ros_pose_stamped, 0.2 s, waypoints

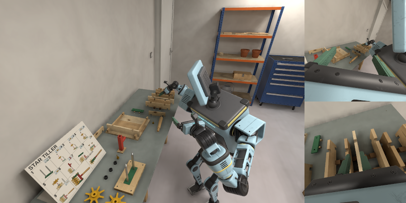R 85 -745 113, 51 -57 -65, -74 -67 0, 29. L 453 69 407, -18 -98 -7, -98 19 -3, 110. Base. Camera 976 642 927, -43 -76 -48, -87 50 -1
right_pose: {position: {x: 0.0847, y: -0.7450, z: 0.1126}, orientation: {x: 0.829, y: -0.370, z: 0.383, w: 0.171}}
right_gripper: {position: 0.0286}
left_pose: {position: {x: 0.4530, y: 0.0692, z: 0.4074}, orientation: {x: 0.459, y: -0.569, z: 0.442, w: 0.520}}
left_gripper: {position: 0.1100}
base: {forward: 0.0000, left: 0.0000, turn_left: 0.000}

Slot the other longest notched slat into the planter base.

right_pose: {position: {x: 0.0788, y: -0.7487, z: 0.1007}, orientation: {x: 0.832, y: -0.370, z: 0.377, w: 0.171}}
left_pose: {position: {x: 0.4535, y: 0.0692, z: 0.4072}, orientation: {x: 0.460, y: -0.568, z: 0.441, w: 0.520}}
base: {forward: -0.0002, left: 0.0002, turn_left: 0.000}
